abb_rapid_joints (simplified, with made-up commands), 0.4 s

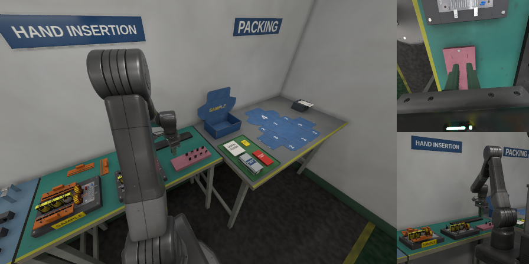R joints 21 35 96 0 50 -110, 454 -218 114, 0 1 -100, 100 -1 0, 13. Torso joints 447. Base. Camera -95 -46 701, 67 -41 -62, -52 -85 0
MoveAbsJ [20.8,34.7,95.5,0.4,50.1,-110.4], v10, fine, tool0;
g_MoveTo 13.5;
Set_torso [447.1];
Set_base [0.0,0.0,0.0];

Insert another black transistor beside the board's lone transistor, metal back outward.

MoveAbsJ [28.7,42.0,87.8,0.2,50.2,-118.2], v300, fine, tool0;
Set_base [-0.2,-0.2,0.0];
